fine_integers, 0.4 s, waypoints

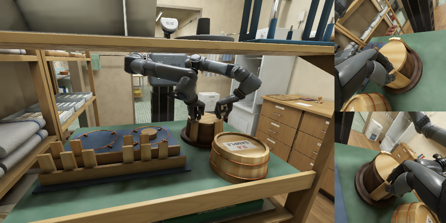R 565 34 940, -7 13 -99, -60 79 15, 6, tips 16 36 124, 24 58 125, 6 57 125, -14 42 56. L 552 202 938, 0 -3 -100, 54 84 -3, 5, tips 17 -35 123, 24 -58 124, 6 -56 125, -14 -43 56. Base. Camera 1245 -277 1227, -92 22 -32, 23 97 1
56464,3440,94022,9877,-29431,-2236,563,1606,3553,12375,2447,5786,12473,560,5746,12498,-1353,4248,5629,55213,20196,93801,8808,30054,-479,546,1651,-3477,12306,2445,-5752,12411,560,-5594,12472,-1353,-4253,5621,0,0,0

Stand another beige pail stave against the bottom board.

56410,3455,93830,9867,-29435,-2259,0,1867,5175,11773,2351,4937,12138,560,4920,12082,-1342,4252,5621,55579,20015,93717,9461,29889,-494,0,1870,-4938,11778,2347,-5034,12161,560,-4838,12099,-1343,-4257,5613,-2,0,4
